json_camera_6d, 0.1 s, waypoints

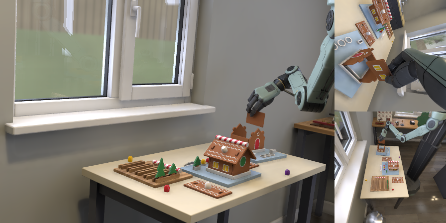R 410 2 2064, -48 70 53, -73 1 -68, 2, tips 19 45 148, 30 65 150, 8 65 149, -13 51 67. Base. Camera 501, 8 -98 -17
{"arm": {"position": [0.410, 0.002, 2.064], "rotation": [0.482, 0.713, -0.509, -0.733, 0.010, -0.680], "gripper": 0.002, "thumb": [0.019, 0.045, 0.148], "index": [0.030, 0.065, 0.150], "middle": [0.008, 0.065, 0.149], "ring": [-0.013, 0.051, 0.067]}, "base": [0.000, 0.000, 0.000]}

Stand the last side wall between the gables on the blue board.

{"arm": {"position": [0.411, 0.013, 2.072], "rotation": [0.478, 0.711, -0.516, -0.744, 0.015, -0.668], "gripper": 0.000, "thumb": [0.021, 0.059, 0.144], "index": [0.029, 0.058, 0.147], "middle": [0.008, 0.059, 0.146], "ring": [-0.013, 0.051, 0.068]}, "base": [0.000, 0.000, -0.001]}
